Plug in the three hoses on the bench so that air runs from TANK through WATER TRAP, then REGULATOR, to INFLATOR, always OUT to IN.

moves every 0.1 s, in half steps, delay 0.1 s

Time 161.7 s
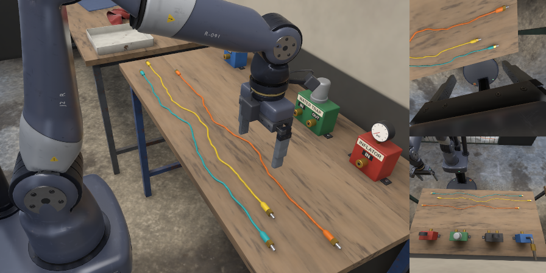C538 R532614384499600500546500411110e457522363

hold
B501503500
B505509500
R499500502 B510519499
B515529499
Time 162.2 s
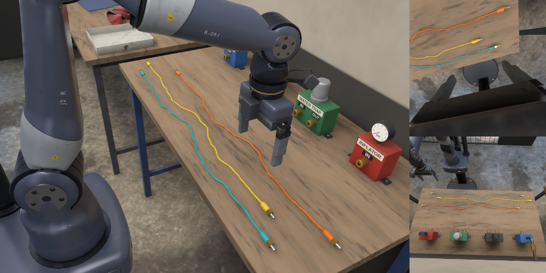C538 R532614386499600500546501411110e457522365

R499500504 B518538499
B522545499
B525551499
B528555498
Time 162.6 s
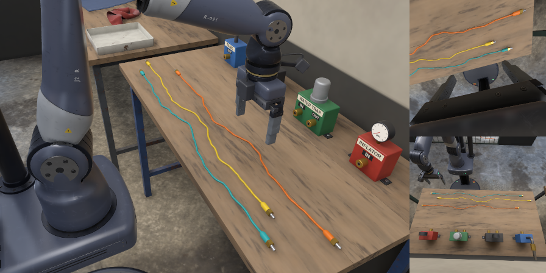C538 R531614405499600500546501411110e457522382

B530559498
B530560498
B530560499
B530560498
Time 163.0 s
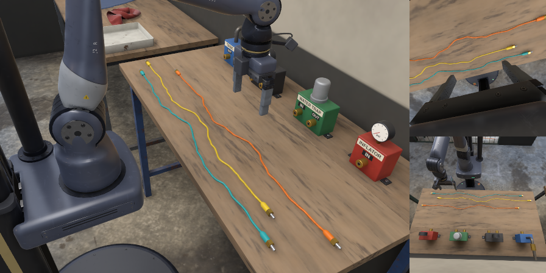C538 R531614433499600500546500411110e457522409

B528557498
B525550498
B523544499
B519538499
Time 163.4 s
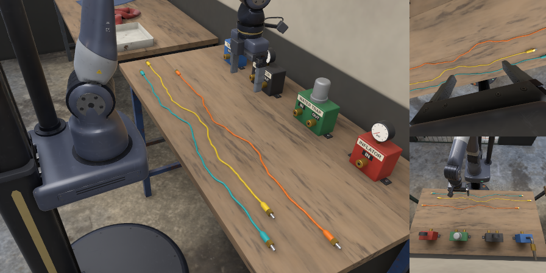C538 R531614459499600500545500411110e457522437

B515530499
B510521500
B505511500
hold
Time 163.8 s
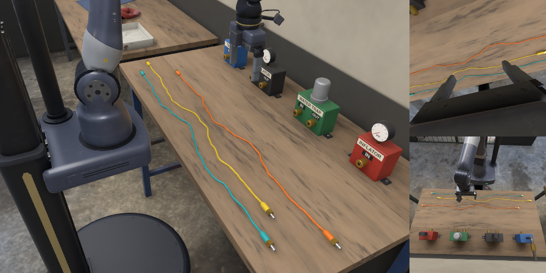C538 R531614472499600500545500411110e457522452

hold
hold
hold
R507506480501508498496
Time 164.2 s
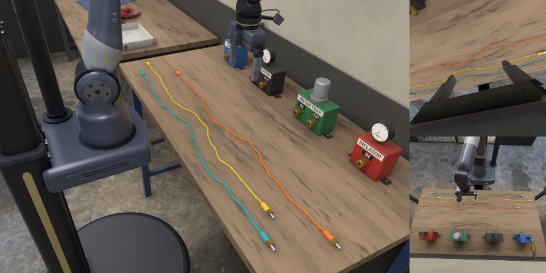C538 R531614472499600500545500411110e457522452

R518516458502518497490
R528524437502526494500
R532530425502532494493
R536534415501536491500
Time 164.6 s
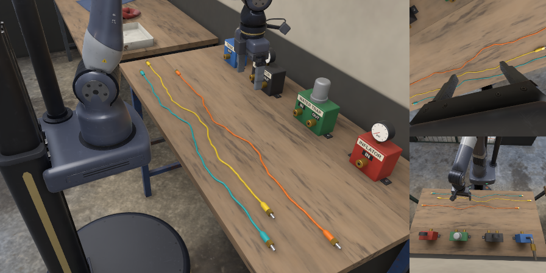C538 R536618462502600501531500405096e459522451

R538532416501536491493
R536532415501536491500
R535530417500536490494
R536532415499536492500
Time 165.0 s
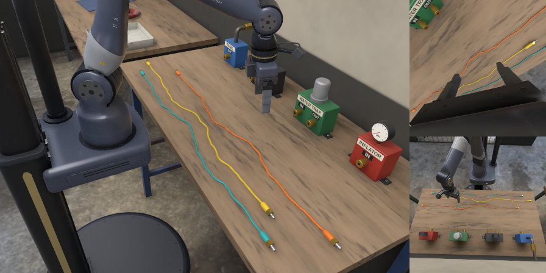C538 R544625444508600501505501400082e465524446

R538532416499536492493
R538532416497536490500
R535532417497536490493
R535534417497536490500
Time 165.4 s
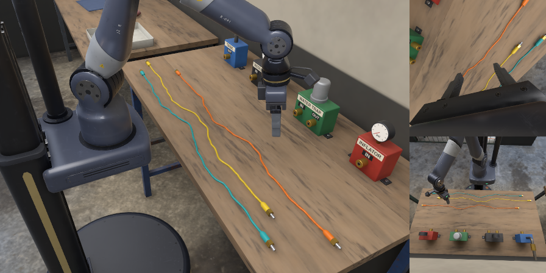C538 R552632426514599497478500403069e473527440

R536532415496536492494
R535532417496534492500
R536532415496536492493
R537532418496536492500
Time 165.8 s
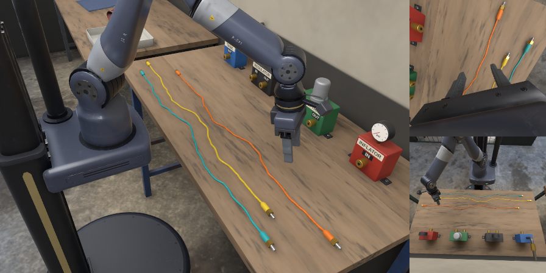C538 R560640408518598491452500412056e481533433

R536532420495536494493
R535532417493536493500
R534532418493534493496
R533534420493536493500
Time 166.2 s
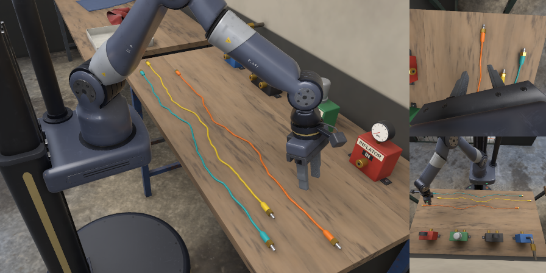C538 R568647390519596482431500428042e490541426

R532536425494536495500
R527536435494530495500
R523534448494526495500
R516526464495520497500
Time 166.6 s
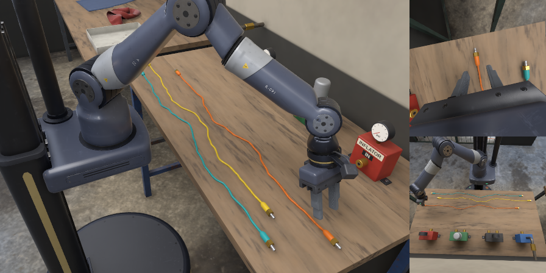C538 R575655375517595473415500447042e499552419

R509518477497514498500
R504508488
hold
R497498500
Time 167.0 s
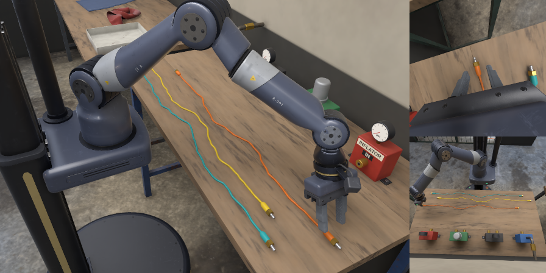C538 R577658370515594470411500455042e502558416

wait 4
R498496503
hold
hold
hold
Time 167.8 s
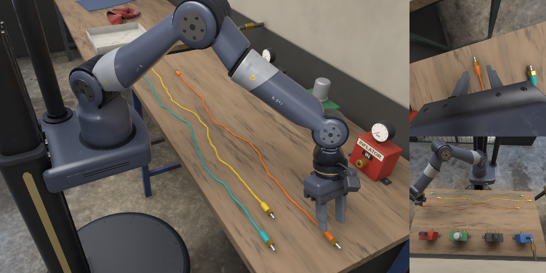C538 R577658370516594470411500454042e502558417

R498502499500502500497
R500506500
R502508501
R500510503
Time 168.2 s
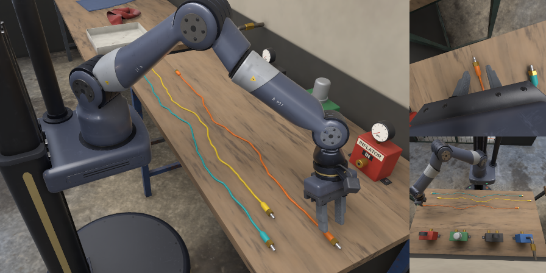C538 R577659370515594470411500455039e502558416

R499510502
R500510500498502499497
R502508501
R500508503
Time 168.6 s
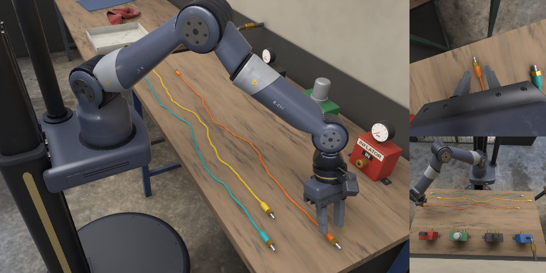C538 R577662370515594469410500456036e503560416

R500510503
R502512501
R500510500
R497508500500500500497
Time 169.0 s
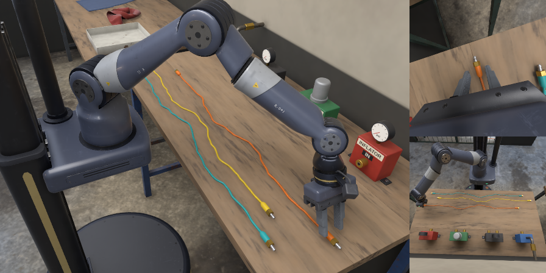C538 R578664371515594469410500456036e505561416

R497508500500502500497
R499510502
R499510502
R498510503
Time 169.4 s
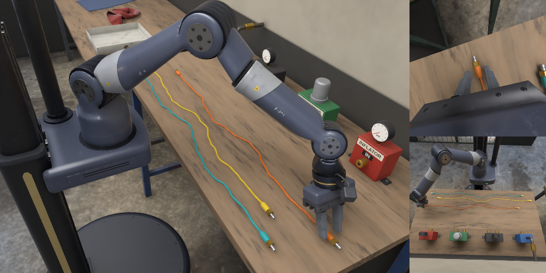C538 R578666371515594469410500457033e505563416

R496510502
R499510502
R499510502
R499510502
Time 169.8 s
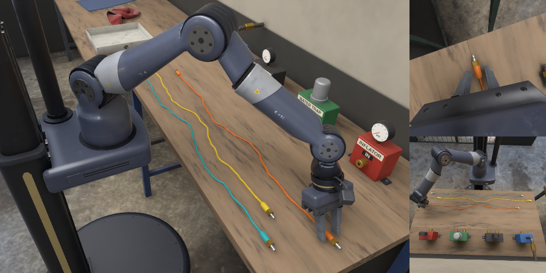C538 R578669371515594469410500457033e506564416

R497510500
R497498500
hold
hold
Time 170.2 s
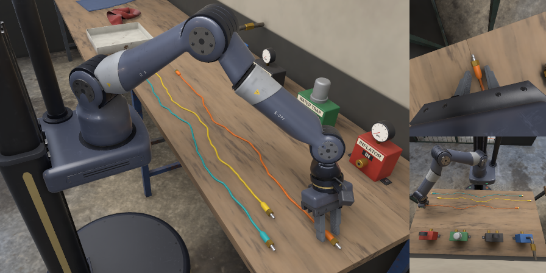C538 R578669371515594469410500457033e506564416

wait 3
R498500499500498500500
R500502497500496500467
hold
hold
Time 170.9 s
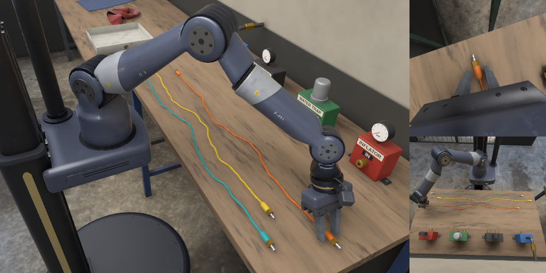C538 R578670371515594469410500455033e506564416

hold
hold
hold
hold
hold
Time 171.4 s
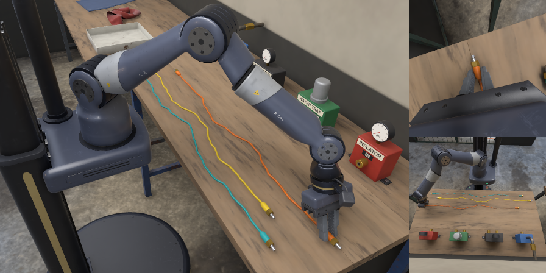C538 R578670371515594469411500455015e506564415

R499498502
R500476507501494498500
R499450519501484498500
R495434541500474500500
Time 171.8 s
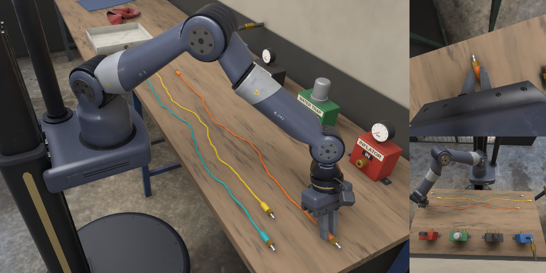C538 R578668371516594470411500454013e505563416

R492438566499468502500
R490458589500464500500
R487482604500464500500
R488494609500464500500
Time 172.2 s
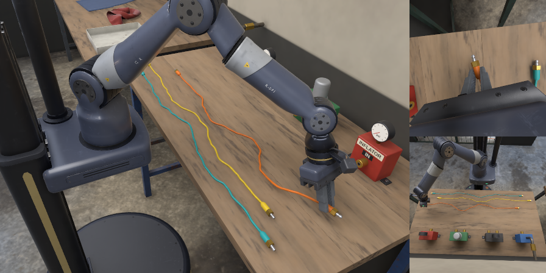C538 R577656384522594474424500435013e499551423

R487494614502464501500
R487494611502464501500
R487496611500464500500
R486496613500464500500
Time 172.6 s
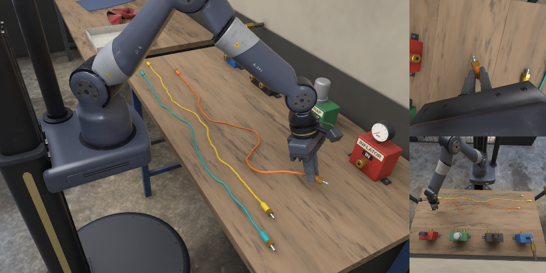C538 R574655408528594481444500417013e495544433

R486494613502464501500
R487494611502464501500
R487496611501464498500
R487496611501462498500
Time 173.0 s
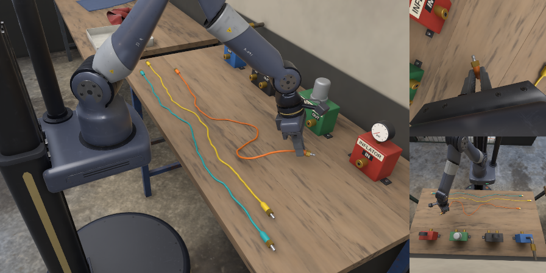C538 R571654432532594489469499405013e492540443

R488496609502462501500
R490500606502464501500
R494504601500464500500
R496506588500466500500
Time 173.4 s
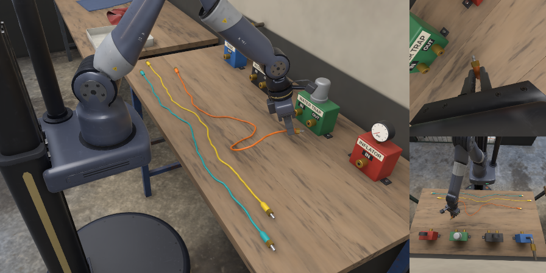C538 R569654456534594499496500400013e490538451

R497508572500470500500
R499508549502480501500
R501506533503486500500
R500502517
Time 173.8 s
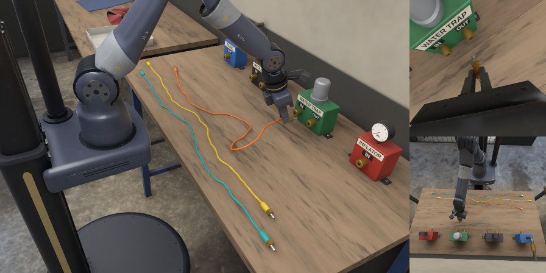C538 R568656472533594506517500402013e491540457

hold
R498498499500500500500
R500498497
hold
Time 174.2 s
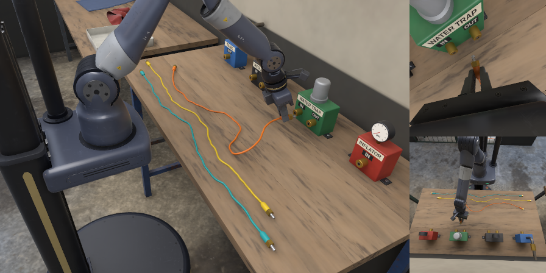C538 R569656474533594508521500402013e492540458

hold
hold
hold
hold
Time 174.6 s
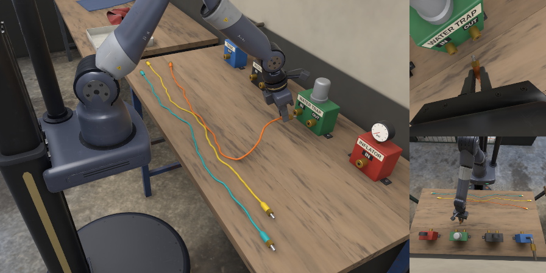C538 R569656474533594507521500402013e492540458

R497502505500494500500
R495504514500488500500
R494508523500482500500
R496510526498476499500
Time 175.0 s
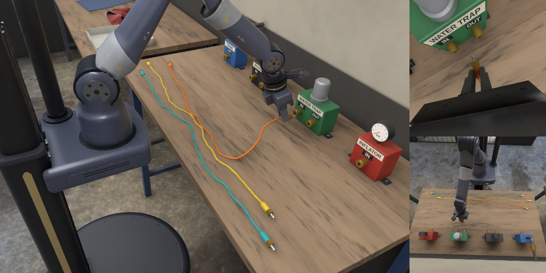C538 R568657475533594509525500403013e492541458

R497510528498476499500
R499510526500480500500
R505512521500486500500
R511514515500492500500
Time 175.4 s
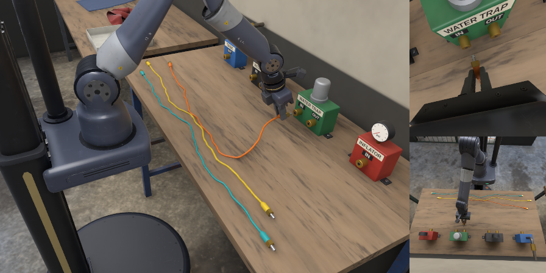C538 R568659481532594513541499409013e493542460

R513508509
R511502505
R511498505
R511498505
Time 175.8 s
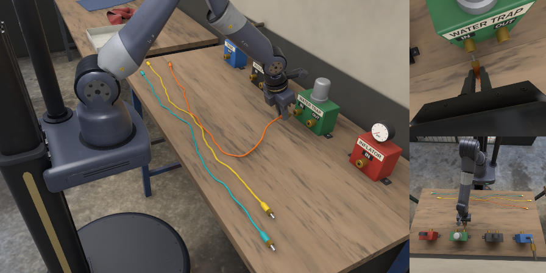C538 R571662484531594515544499410013e496545462

R513498507
R517498507
R517498507
R520498510501500498500
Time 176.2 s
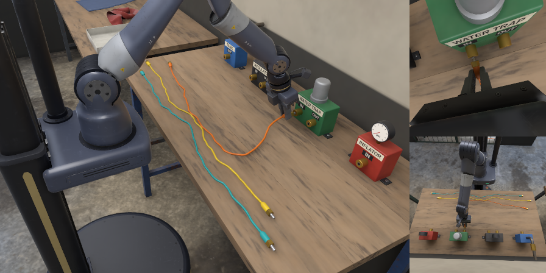C538 R573662485531594514544499410013e498547462

R523498512502500497500
R529498514502500494500
R533498516503500492500
R537498517
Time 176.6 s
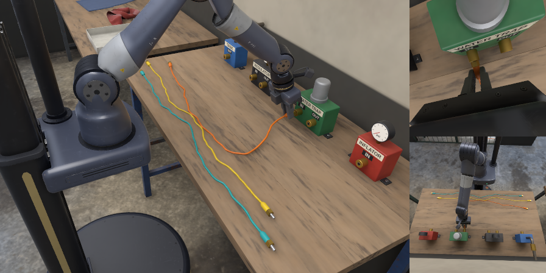C538 R575662486530594514544500410013e499548463

R536498516504500491500
R530496514
R515498506503500492500
R500498500502500494500
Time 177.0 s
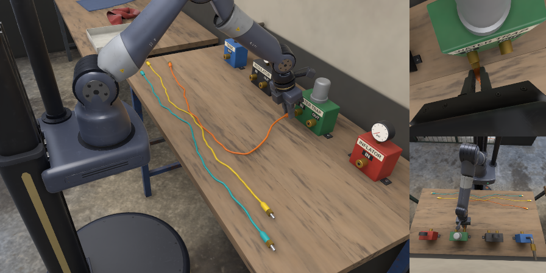C538 R576662487529595514544500410013e500549463

R492498497
R491498496
R491496496
hold
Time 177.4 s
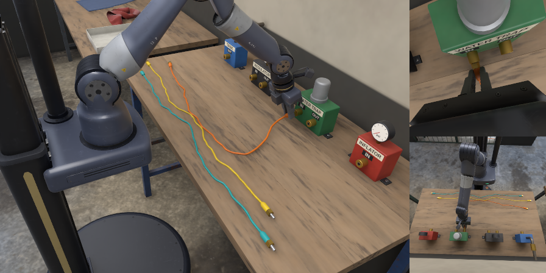C538 R576662487531594515545499410013e499548463

hold
R497496498500500500500 B500500500
hold
hold
hold
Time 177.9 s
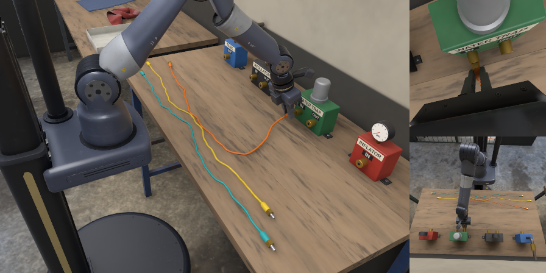C538 R576662487532594515545499410013e499548463

R498498499
hold
hold
hold
R498498499500500500513
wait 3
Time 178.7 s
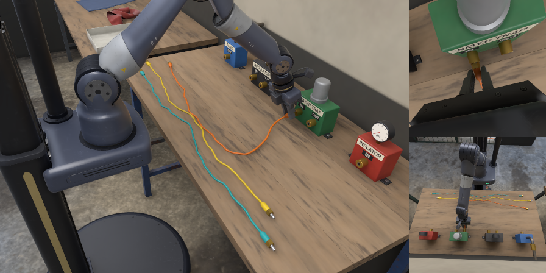C538 R576662486531594515545499411022e499548463

R495494496500500500508
R483474493
R470452491500498500506
R454444499499488502500
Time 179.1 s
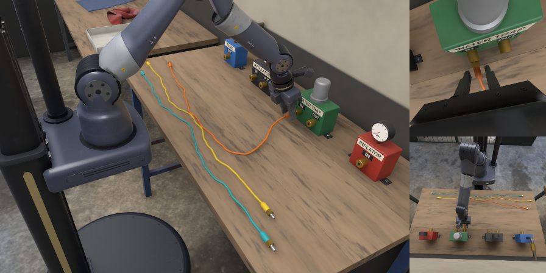C538 R575660486531594515545499411034e497546462

R442448512499478502500
R433464531500470500500
R426478548502466501500
R423492563502466501500
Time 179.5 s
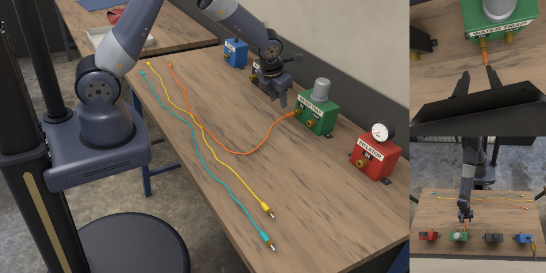C538 R563649489529594519557499418040e487537461

R423496573500470500500
R427500578500474500500
R427504581500474500500
R427504581500474500500
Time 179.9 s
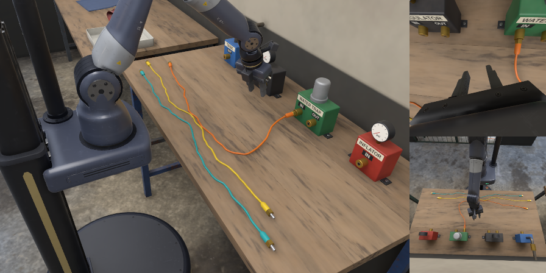C538 R547649504524594525574499433040e479533466

R428502579502476501500
R428502579502476501500
R428504579502476501500
R428504579500476500500
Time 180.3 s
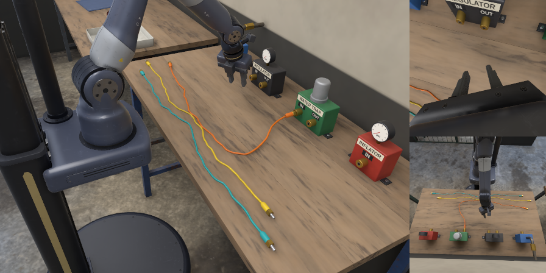C538 R532650521518594529585499448040e473532473

R428502579500476500500
R430502577502476501500
R430502577502474501500
R426504580502474501500
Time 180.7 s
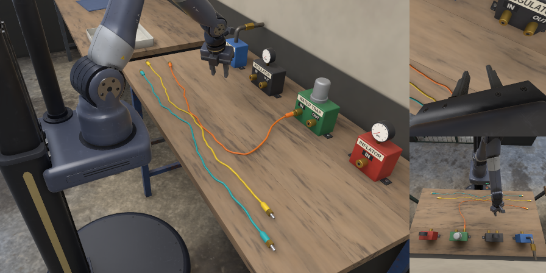C538 R516650538513594532593499464040e468532480

R427504578500476500500
R428502579500476500500
R430502577502476501500
R428502579502474501500
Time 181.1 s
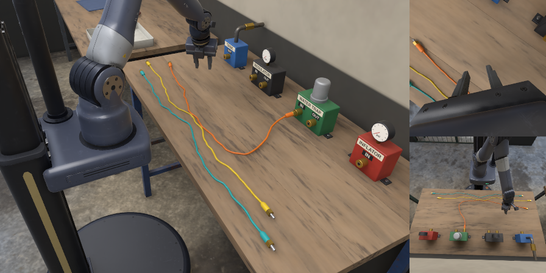C538 R501651556507594533598499482040e463534489

R430502577500474500500
R430502577500476500500
R428504576502476501500
R429508575502474501500
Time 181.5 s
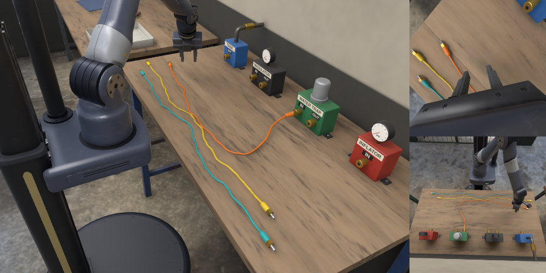C538 R485652573501594534600499501040e459539498

R433516573502472501500
R441524566502472501500
R453526552500476500500
R467524533500482500500
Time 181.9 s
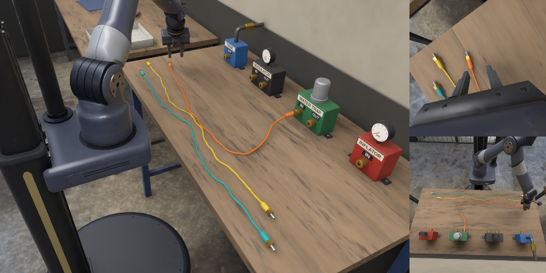C538 R471656589493594533598500521040e455546508

R479518519502488501500
R491508509502494501500
hold
R500498497
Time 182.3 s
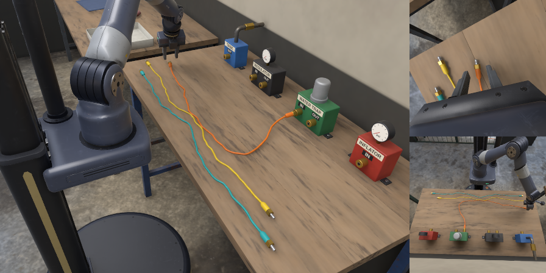C538 R466660595490594533595500530040e454550513

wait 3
R501498496
hold
R501498496
hold
